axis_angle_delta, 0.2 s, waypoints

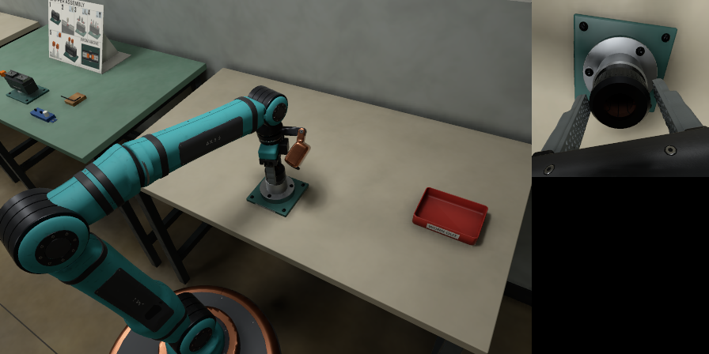R 481 -41 99, 0 0 -100, 90 44 0, 68. Camera -106 -589 881, 50 50 -71, 62 -78 -11

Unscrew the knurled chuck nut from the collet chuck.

position: -0.1 0.0 0.0; rotation: 0.12 0.12 -0.99 0.2; gripper: 2.8
